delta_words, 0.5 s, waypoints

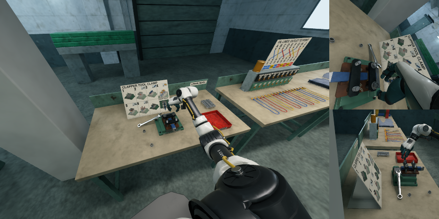R 67 547 639, 7 97 22, -94 0 33, 33, tips 15 22 125, 24 71 126, 6 71 125, -10 41 66, -21 39 59. Base. Camera 1568, 0 65 76, 100 0 0

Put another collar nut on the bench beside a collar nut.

R down 27 near 2 tipright 1 open 1t500500500i500500500m500500500r500500500l499500499 B500500500
